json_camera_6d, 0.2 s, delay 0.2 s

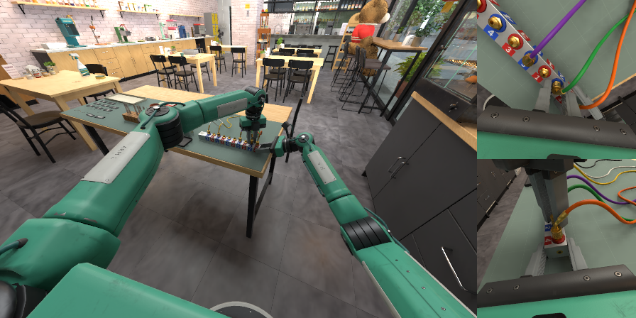R 100 -52 769, -85 7 52, 38 -59 71, 35. L 64 -88 767, 0 77 64, 96 -18 22, 18. Camera 473, 0 -77 -64
{"right": {"position": [0.100, -0.052, 0.769], "rotation": [-0.350, -0.806, -0.477, 0.384, -0.588, 0.712], "gripper": 0.035}, "left": {"position": [0.064, -0.088, 0.767], "rotation": [-0.283, -0.610, 0.740, 0.959, -0.182, 0.216], "gripper": 0.018}}

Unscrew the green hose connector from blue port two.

{"right": {"position": [0.100, -0.052, 0.769], "rotation": [-0.351, -0.806, -0.477, 0.381, -0.588, 0.713], "gripper": 0.024}, "left": {"position": [0.064, -0.088, 0.767], "rotation": [0.563, -0.526, 0.637, 0.826, 0.352, -0.439], "gripper": 0.018}}
